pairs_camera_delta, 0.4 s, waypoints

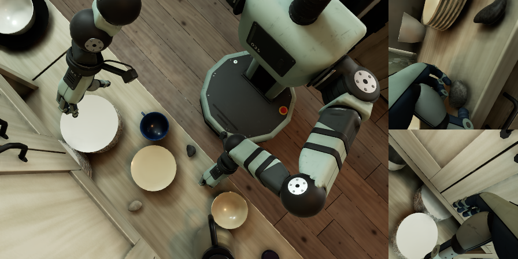R -234 -70 673, 1 12 99, -73 67 -8, 81, tips 13 -10 103, 18 89 104, 3 90 105, -11 90 102. L 69 166 1033, 16 34 92, 84 -54 5, 30, tips 13 -10 91, 13 -69 92, 5 -36 63, -9 -34 56. Camera 1048, -1 -13 -99

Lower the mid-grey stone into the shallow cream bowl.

R: position x=+0 y=+0 z=+0 rotation rx=+0.0 ry=-0.1 rz=+0.0 | L: position x=+0 y=+1 z=+2 rotation rx=+0.0 ry=-0.1 rz=+0.0 grip=-1 thumb thumb_x=-1 thumb_y=+0 thumb_z=+1 index index_x=+0 index_y=+0 index_z=+0 middle middle_x=+0 middle_y=+0 middle_z=-1 ring ring_x=+0 ring_y=+0 ring_z=+0
